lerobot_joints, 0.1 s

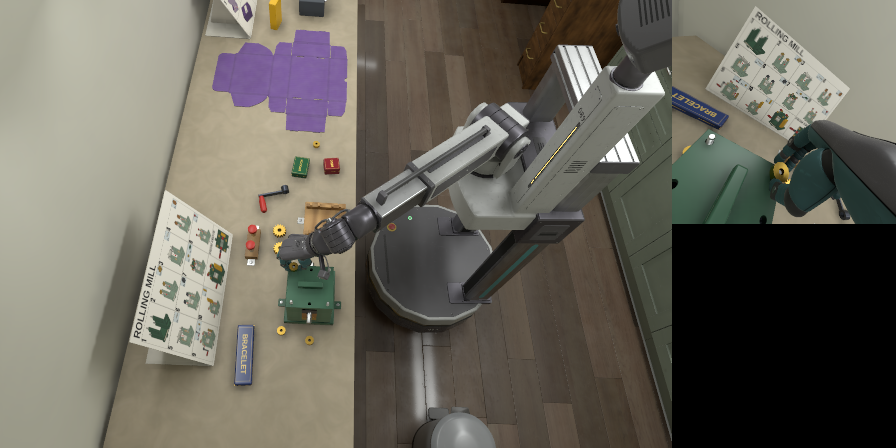R joints -37 95 145 -28 -72 53, 651 374 179, -2 2 -100, 98 -22 -2, 17, tips 16 32 121, 24 64 122, 6 64 122, -8 28 67, -17 30 58. Torso joints 704. Base. Camera 623 869 1370, -7 -47 -88, -100 3 6
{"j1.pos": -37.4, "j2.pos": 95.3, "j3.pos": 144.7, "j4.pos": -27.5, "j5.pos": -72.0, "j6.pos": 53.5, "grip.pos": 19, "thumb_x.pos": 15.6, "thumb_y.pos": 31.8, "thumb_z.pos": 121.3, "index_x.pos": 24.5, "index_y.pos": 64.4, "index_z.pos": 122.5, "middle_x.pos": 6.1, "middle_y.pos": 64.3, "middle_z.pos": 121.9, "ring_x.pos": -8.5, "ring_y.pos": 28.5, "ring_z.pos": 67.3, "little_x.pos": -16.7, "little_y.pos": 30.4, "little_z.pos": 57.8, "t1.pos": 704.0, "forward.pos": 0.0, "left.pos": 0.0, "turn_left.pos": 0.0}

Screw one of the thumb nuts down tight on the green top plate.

{"j1.pos": -40.0, "j2.pos": 94.9, "j3.pos": 192.0, "j4.pos": -35.4, "j5.pos": -88.8, "j6.pos": 80.2, "grip.pos": 3, "thumb_x.pos": 16.9, "thumb_y.pos": 42.4, "thumb_z.pos": 117.7, "index_x.pos": 23.0, "index_y.pos": 58.6, "index_z.pos": 121.4, "middle_x.pos": 6.1, "middle_y.pos": 59.7, "middle_z.pos": 120.3, "ring_x.pos": -8.5, "ring_y.pos": 28.6, "ring_z.pos": 65.0, "little_x.pos": -16.4, "little_y.pos": 30.4, "little_z.pos": 58.5, "t1.pos": 704.0, "forward.pos": 0.0, "left.pos": 0.0, "turn_left.pos": 0.0}
